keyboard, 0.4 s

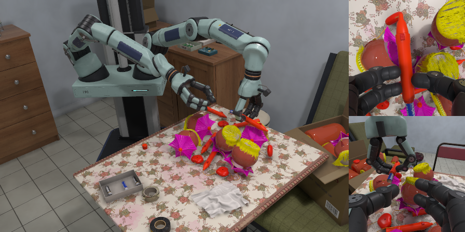R 83 643 1206, 70 39 -59, -64 0 -77, 26, tips 0 -25 177, 15 24 178, -15 23 178. L 227 702 1146, -13 99 -5, -69 -13 -71, 14, tips 0 18 158, 15 -19 160, -15 -18 160. Camera 1562, -4 50 86, 100 8 0

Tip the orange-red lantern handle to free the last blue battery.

R> d33 f14 s7 k1 q1 l1 L> a22 f4 s8 i1 q6 j8 x14
